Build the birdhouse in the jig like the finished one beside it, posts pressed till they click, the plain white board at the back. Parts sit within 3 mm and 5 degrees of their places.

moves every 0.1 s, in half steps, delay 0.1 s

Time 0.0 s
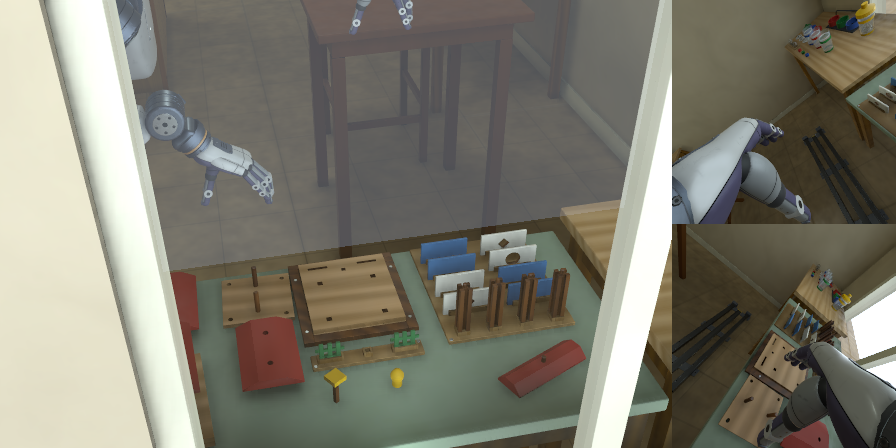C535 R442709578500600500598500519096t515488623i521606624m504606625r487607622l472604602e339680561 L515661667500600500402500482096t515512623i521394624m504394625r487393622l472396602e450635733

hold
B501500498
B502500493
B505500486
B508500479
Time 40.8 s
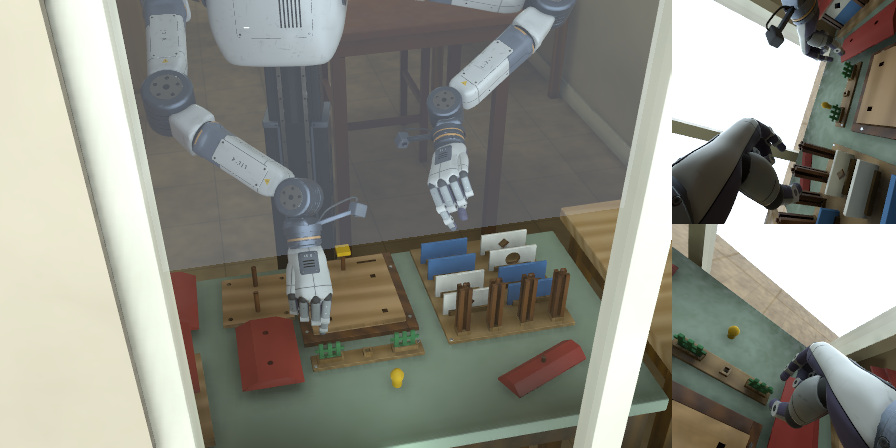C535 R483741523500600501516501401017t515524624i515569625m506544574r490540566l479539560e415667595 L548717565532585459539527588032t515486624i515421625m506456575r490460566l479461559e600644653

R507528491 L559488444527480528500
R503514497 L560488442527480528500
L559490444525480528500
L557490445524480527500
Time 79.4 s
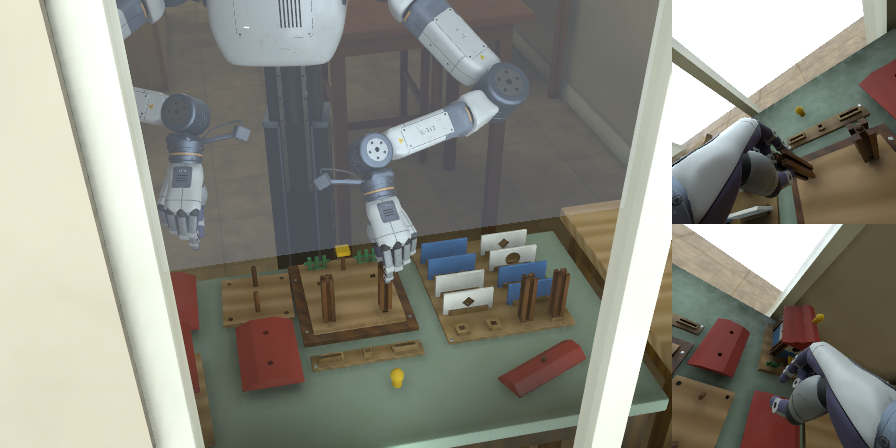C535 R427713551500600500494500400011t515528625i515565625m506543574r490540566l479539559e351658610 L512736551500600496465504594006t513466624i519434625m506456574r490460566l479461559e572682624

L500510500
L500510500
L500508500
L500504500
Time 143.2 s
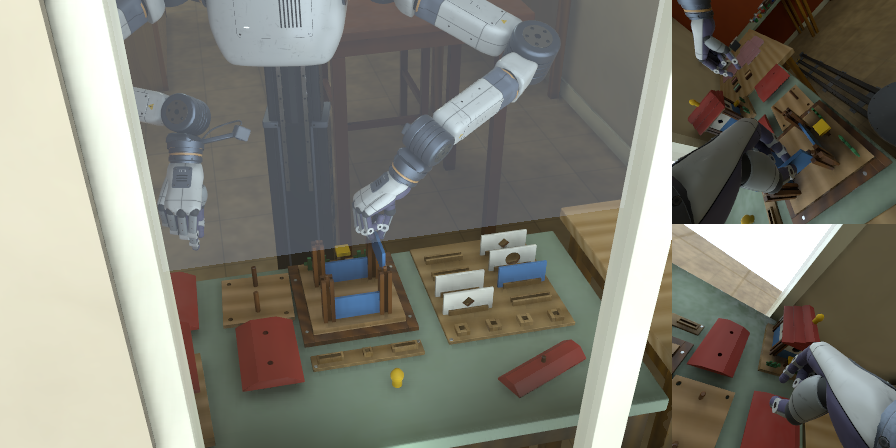C535 R427713551500600500494500400011t515528625i515565625m506543574r490540566l479539559e351658610 L508727568505600495600496509000t518462624i518444624m507457574r490460566l479461560e586662626

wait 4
L500522500
L500542500e493510496
L500560500
L501562498
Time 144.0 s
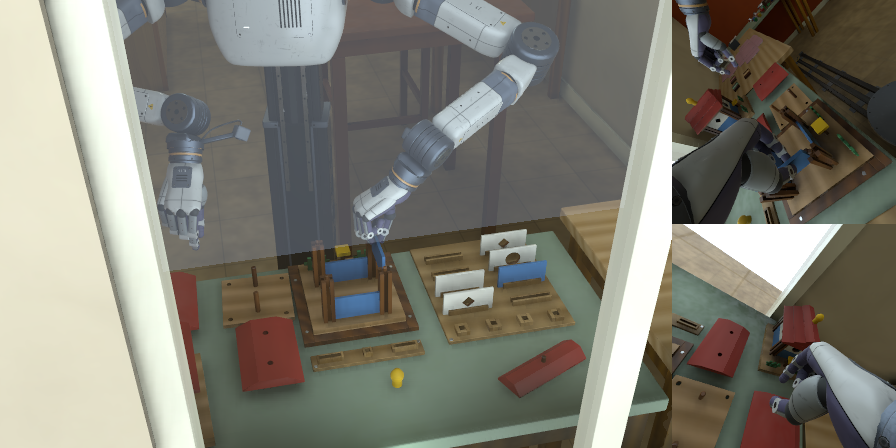C535 R427713551500600500494500400011t515528625i515565625m506543574r490540566l479539559e351658610 L508730568505600496599496509000t518462624i518444624m507457574r490460566l479461560e586663626

L500562500
L500554500
L500544500
L499536502
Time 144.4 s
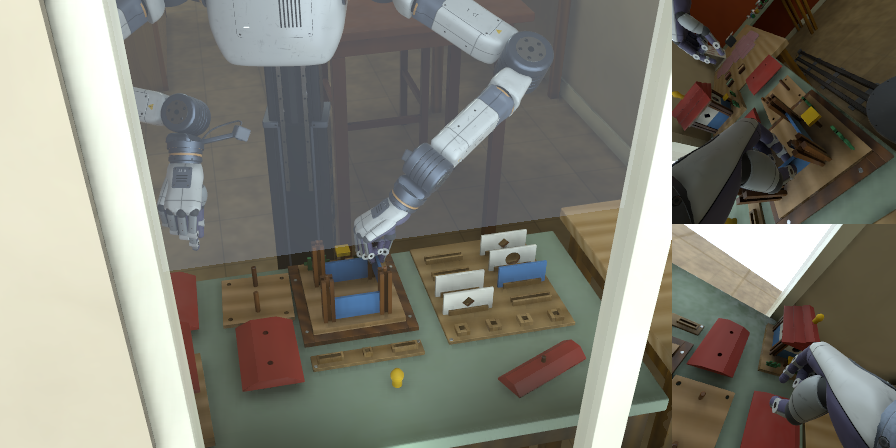C535 R427713551500600500494500400011t515528625i515565625m506543574r490540566l479539559e351658610 L508742568505600496599496509000t518462624i518444624m507457574r490460566l479461560e583667626

L500526500
L500518500
L500510500
hold
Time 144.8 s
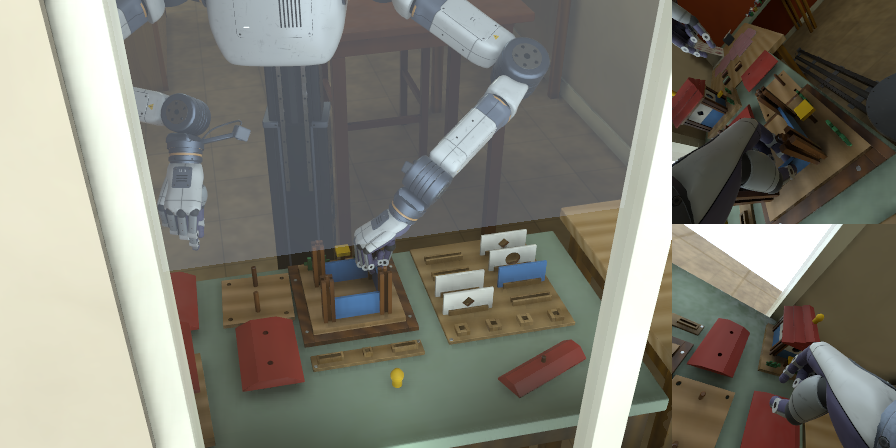C535 R427713551500600500494500400011t515528625i515565625m506543574r490540566l479539559e351658610 L508748568505600495599496509000t518462624i518444624m507457574r490460566l479461560e582670626

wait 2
Lt500497499i500502499
Lt499500500i500500501
Lt500502500i500498500
Lt500504500i500496500
Lt500513500i500489500
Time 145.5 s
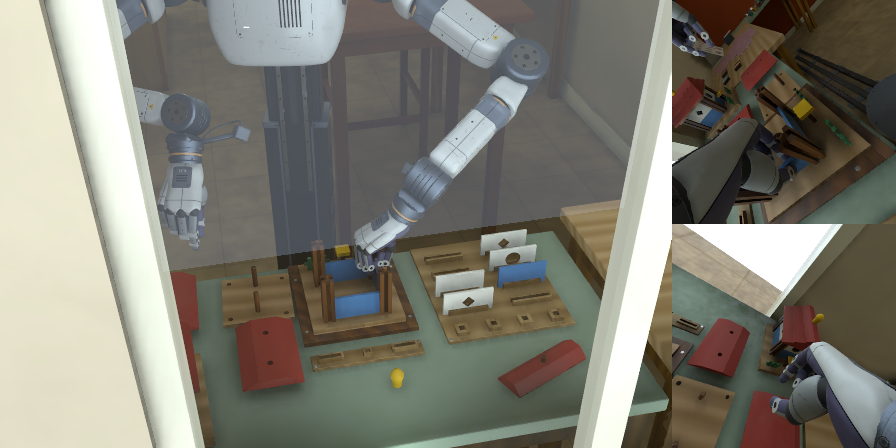C535 R427713551500600500494500400011t515528625i515565625m506543574r490540566l479539559e351658610 L508748568505600495599496509000t518463624i518443624m507457574r490460566l479461560e581670626

Lt498512500i498488501
L500498500i498492501
Lt497503500
Lt498501500
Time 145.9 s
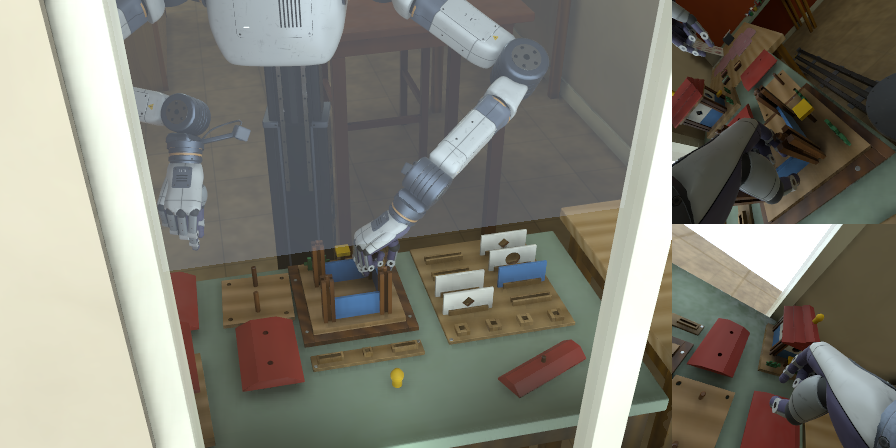C535 R427713551500600500494500400011t515528625i515565625m506543574r490540566l479539559e351658610 L508748568505600495599496509016t517475624i516432625m507457574r490460566l479461560e581670626

hold
Li499499500
L500498500
L500492500
L500484500
L500470500
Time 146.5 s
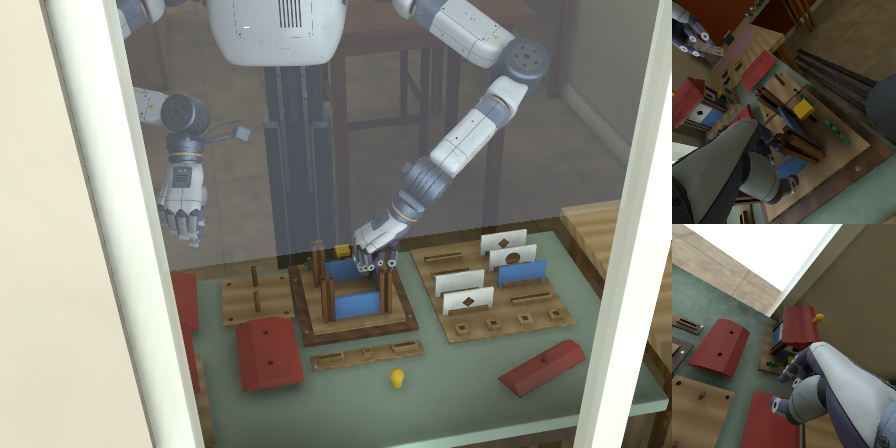C535 R427713551500600500494500400011t515528625i515565625m506543574r490540566l479539559e351658610 L508747568505600495599496509017t515476624i515431625m507457574r490460566l479461560e582670626

L500456500
L500440500
L500428500
L511432499502494501500
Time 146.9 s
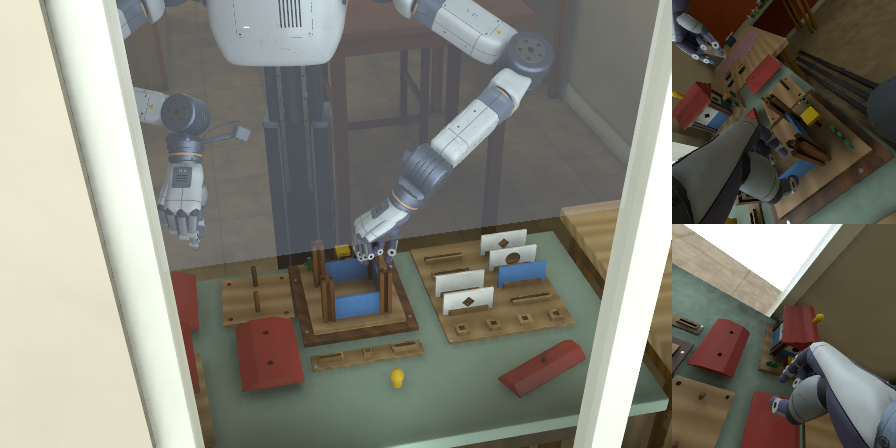C535 R427713551500600500494500400011t515528625i515565625m506543574r490540566l479539559e351658610 L508740568505600495599496509017t515476624i515431625m507457574r490460566l479461560e584667626

L533456501502480501500
L551484502501468502500
L559500504499462502500
L560506502499460502500
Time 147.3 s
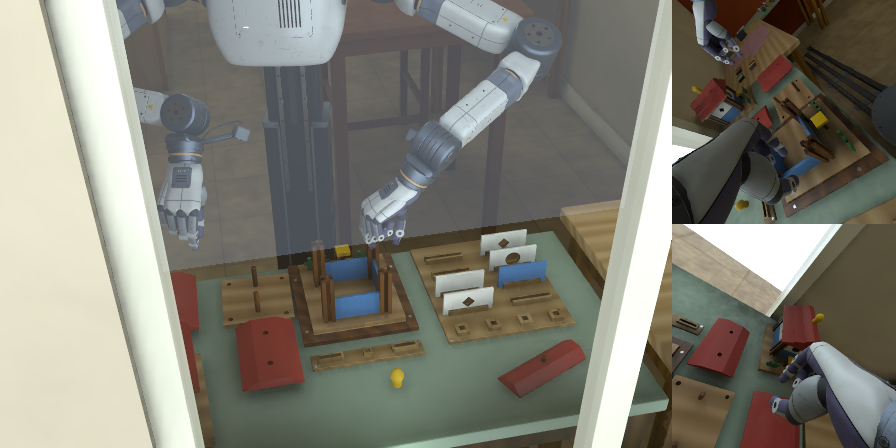C535 R426713551500600500494500400011t515528625i515565625m506543574r490540566l479539559e351658610 L513730568505600496598496520017t515476624i515431625m507457574r490460566l479461560e589661630

L559510504499458502500
L558512501499458502500
L558512501499458502500
L557512503499460502500
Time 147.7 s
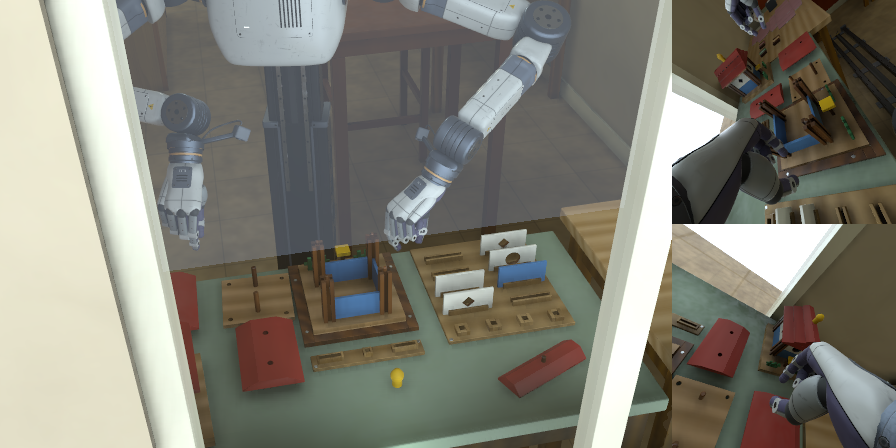C535 R427713551500600500494500400011t515528625i515565625m506543574r490540566l479539559e351658610 L525732569504600497589497546017t515476624i515431625m507457574r490460566l479461560e594656639

L559510504499460502500
L560510502500460500500
L560510502500458500500
L558512501499458502500
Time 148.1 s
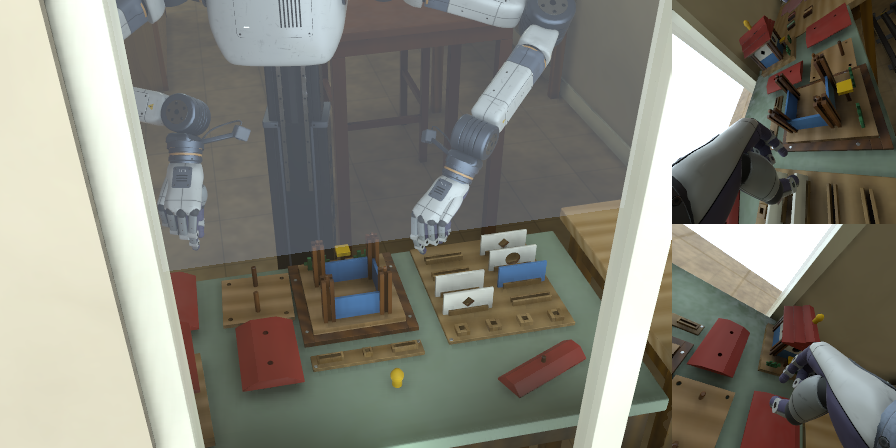C535 R427713551500600500494500400011t515528625i515565625m506543574r490540566l479539559e351658610 L536734570504600498573498569017t515476624i515431625m507457574r490460566l479461560e597651645

L557512503499458502500
L560512502499458502500
L560510502499458502500
L560510502499458502500
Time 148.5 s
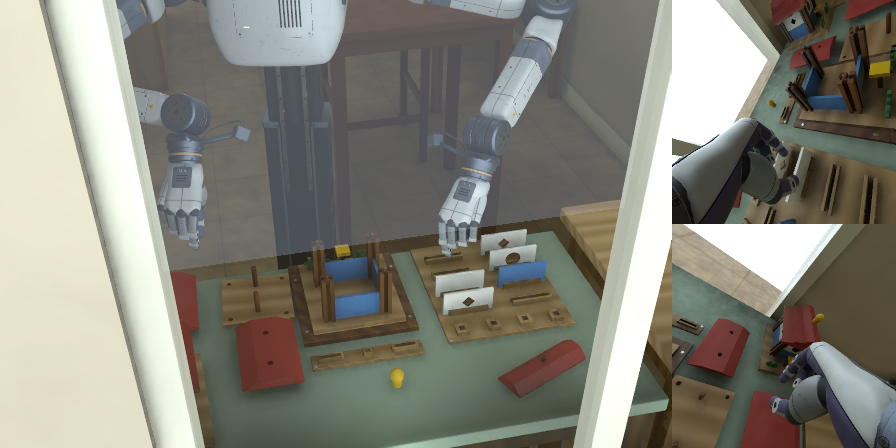C535 R427713551500600500494500400011t515528625i515565625m506543574r490540566l479539559e351658610 L548736570503600499551499586017t515476624i515431625m507457574r490460566l479461560e599647650

L558510501499460502500
L557512503499458502500
L558512501499458502500
L559514504502458501500
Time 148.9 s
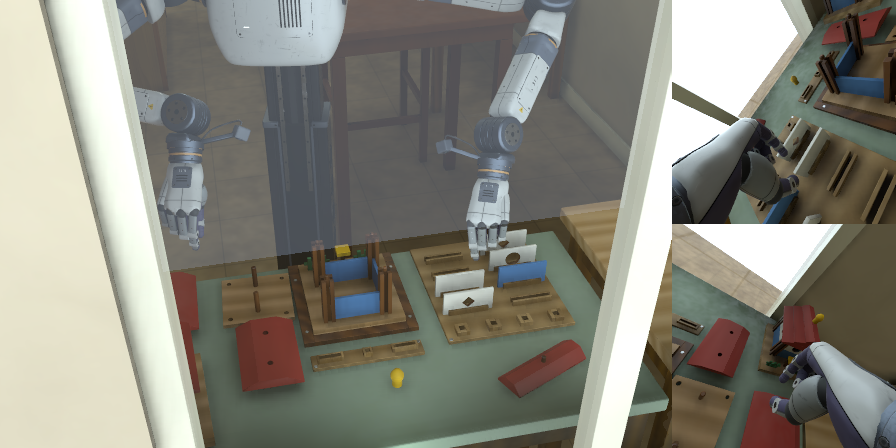C535 R427713551500600500494500400011t515528625i515565625m506543574r490540566l479539559e351658610 L559738571501600499525500597017t515476624i515431625m507457574r490460566l479461560e600644653

L558514501500458500500
L557516503499458502500
L553518502499460502500
L541518501499470502500
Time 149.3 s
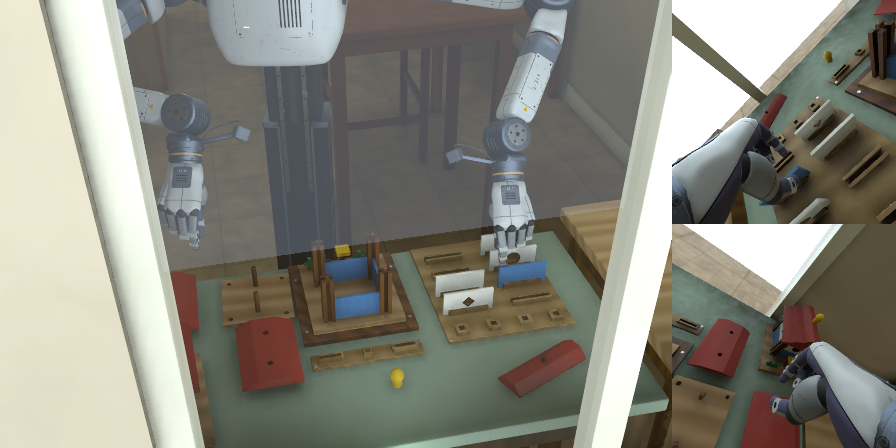C535 R427713551500600500494500400011t515528625i515565625m506543574r490540566l479539559e351658610 L570741571501600500497500600017t515476624i515431625m507457574r490460566l479461560e600643654

L529522502500480500500
L515518500
hold
hold
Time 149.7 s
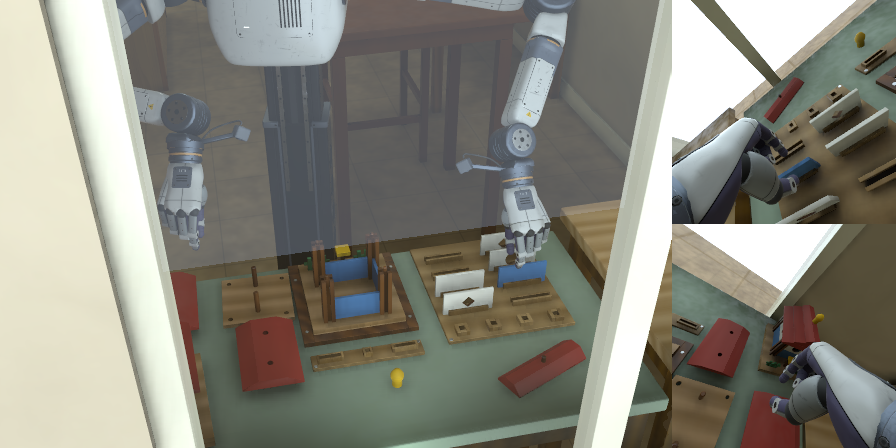C535 R427713551500600500494500400011t515528625i515565625m506543574r490540566l479539559e351658610 L577745571500600500482500598017t515476624i515431625m507457574r490460566l479461560e600645654

hold
L499512502t500495500i500504500
L499524502502498501500
L499530502t500495500i500505500e496520493
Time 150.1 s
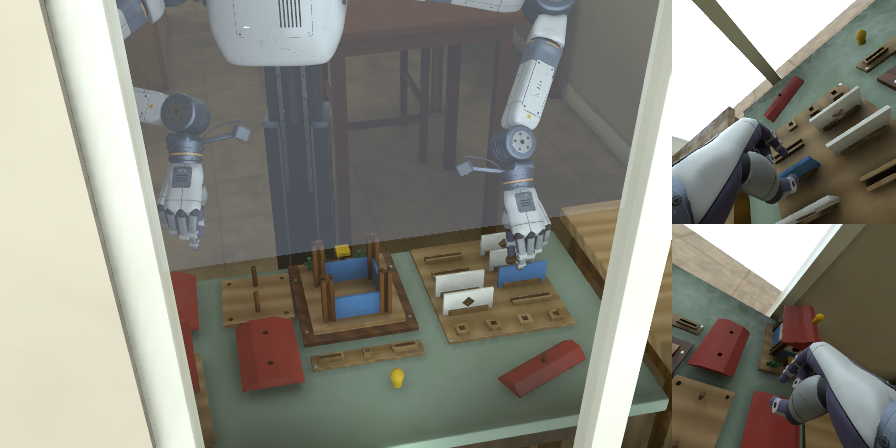C535 R427713551500600500494500400011t515528625i515565625m506543574r490540566l479539559e351658610 L577746572500600500482500598014t515474624i515432625m507457574r490460566l479461560e600645654

L500526500t500496500i500505500e496514491
L501516498t499500500i500501500
L498510499t500495499i501505499m500500498r500500499l500500499
Lt500498500i500502500m499500500r500500501l501500500
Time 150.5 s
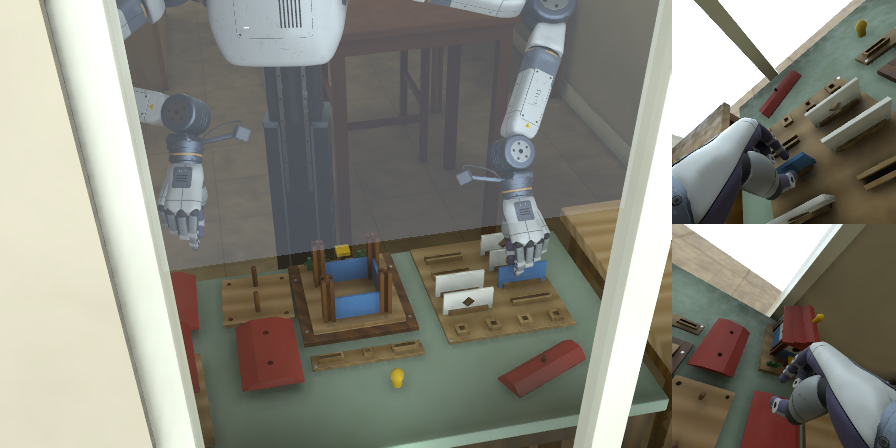C535 R427713551500600500494500400011t515528625i515565625m506543574r490540566l479539559e351658610 L577751572500600501481499598008t515470624i515436625m507457574r490460566l479461560e599648653

Lt500497499i500504499m500500499r499500500l500500499
Lt501494498i501507498m500500497r500500497l500500498
Lt500499500i500501500m500500501r499500500l500500501
Lt500496499i500503499m500500499r500500499l501500499
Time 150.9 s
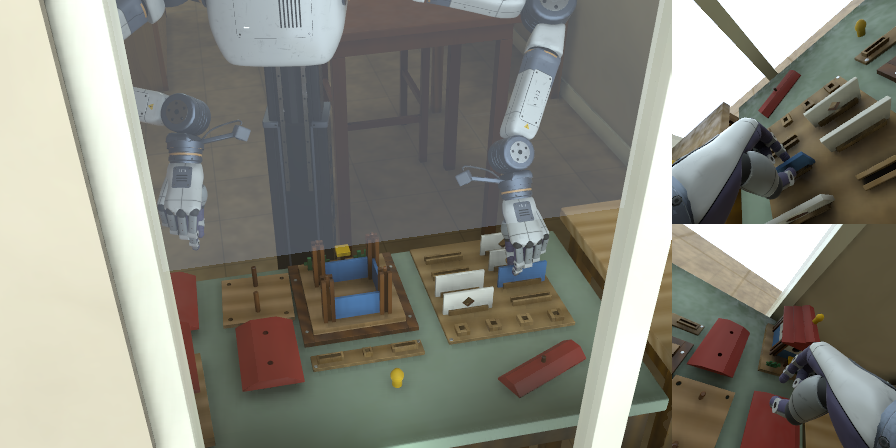C535 R427713551500600500494500400011t515528625i515565625m506543574r490540566l479539559e351658610 L577751572500600501481499598000t516464623i516443624m507457572r490460564l478461558e599649653

Lt501498501i501504499
Lt501497500i501504499
Lt502497500i502504498
Lt502496500i501504499
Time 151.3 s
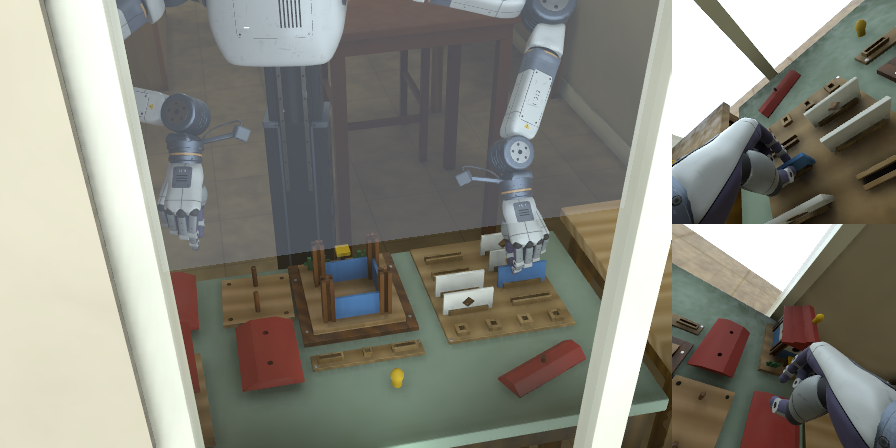C535 R427713551500600500494500400011t515528625i515565625m506543574r490540566l479539559e351658610 L577751572500600501481499598000t516463624i517444624m506457572r490460564l479461558e599649653

Lt502496500
Lt502496499i501504498
Li501504498
hold
hold
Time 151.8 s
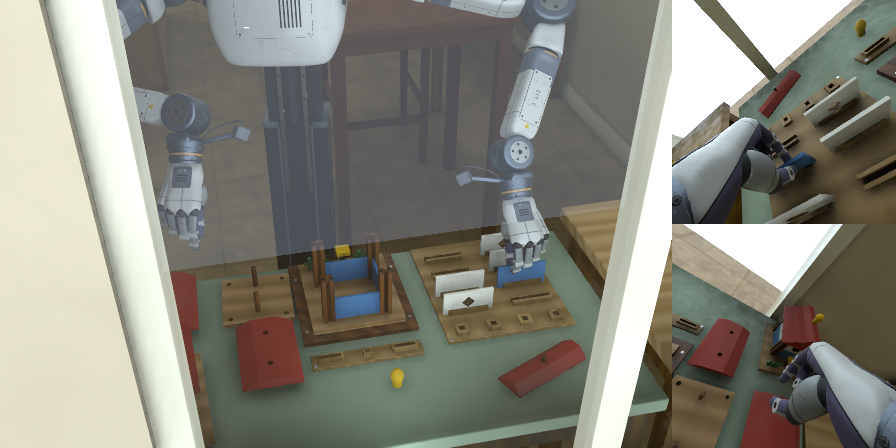C535 R427713551500600500494500400011t515528625i515565625m506543574r490540566l479539559e351658610 L577751572500600501481499598000t518463624i518445623m506457572r490460564l479461558e599649653

hold
L500492500
L501482498
L502468499
L500458500498502499500
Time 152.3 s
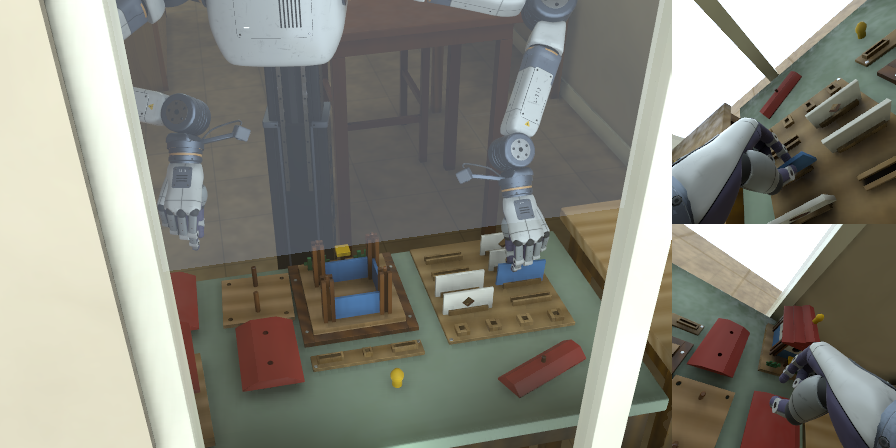C535 R427713551500600500494500400011t515528625i515565625m506543574r490540566l479539559e351658610 L577749572500600501481499598000t518463624i518445623m506457572r490460564l479461558e599648653

L494448500499510498500
L484442498499520498500
L464440496499530498500
L443446497499536496500
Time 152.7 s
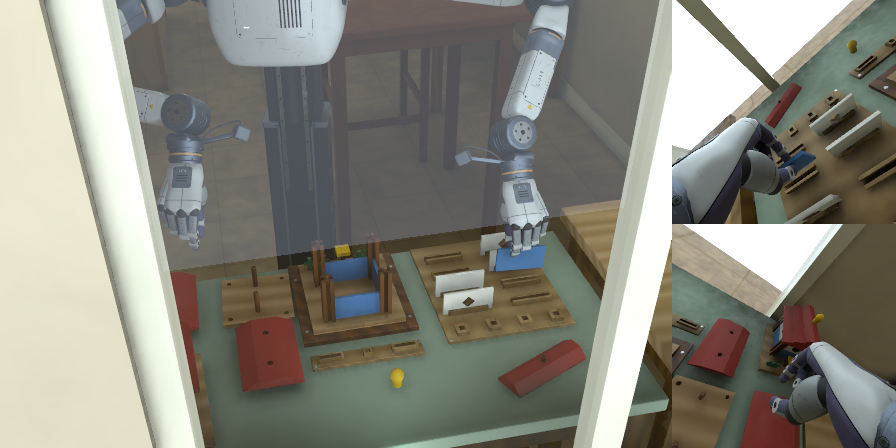C535 R427713551500600500494500400011t515528625i515565625m506543574r490540566l479539559e351658610 L575739571501600500489501599000t518463624i518445623m506457572r490460564l479461558e601641655

L424456496499540496500
L419466494499540496500
L415472493499540496500
L413476492499540496500
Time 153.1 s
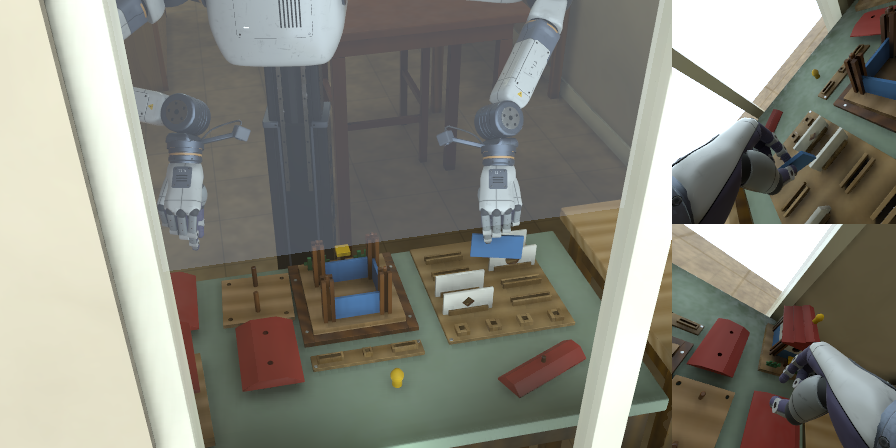C535 R427713551500600500494500400011t515528625i515565625m506543574r490540566l479539559e351658610 L561730570504600498516501599000t518463624i518445623m506457572r490460564l479461558e601638655

L412478494499538496500
L412478494499540496500
L410478494499540496500
L412478494499540496500
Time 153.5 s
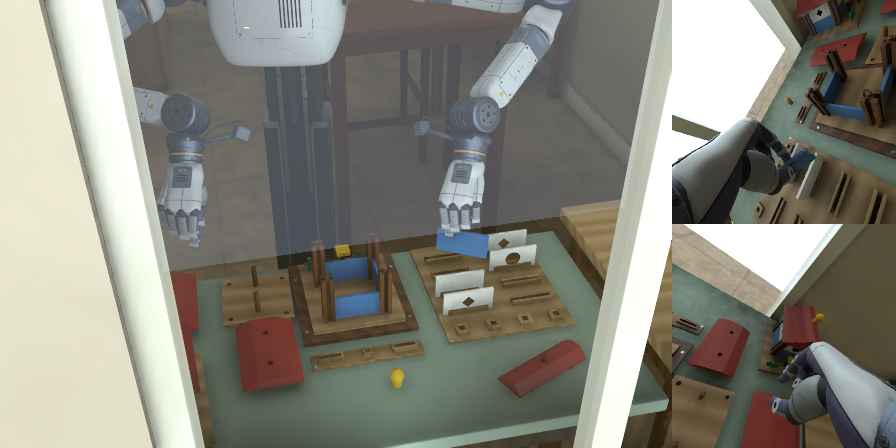C535 R427713551500600500494500400011t515528625i515565625m506543574r490540566l479539559e351658610 L544726569507600496541501591000t518463624i518445623m506457572r490460564l479461558e600644651

L412478494499540498500
L414478495499540496500
L414478495499540496500
L412478494497540495500e475534449
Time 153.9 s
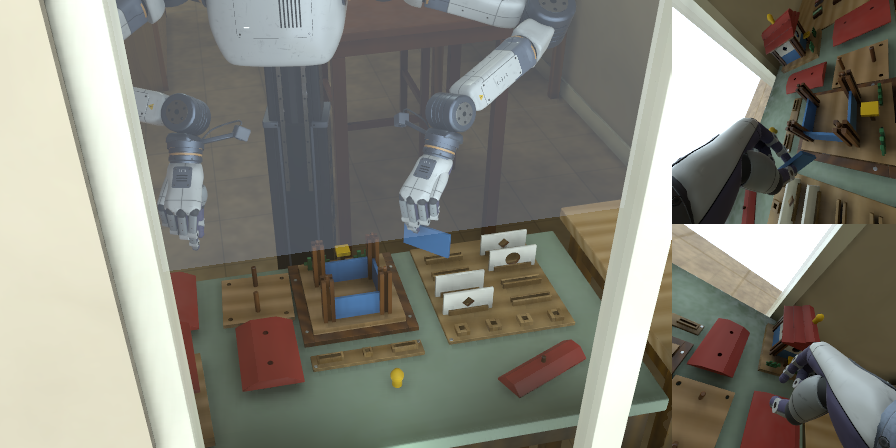C535 R427713551500600500494500400011t515528625i515565625m506543574r490540566l479539559e351658610 L527722568508599493564500577000t518463624i518445623m506457572r490460564l479461558e597651645

L413478492497540495500
L412478494499540496500
L412478494499540496500
L412478494499540496500
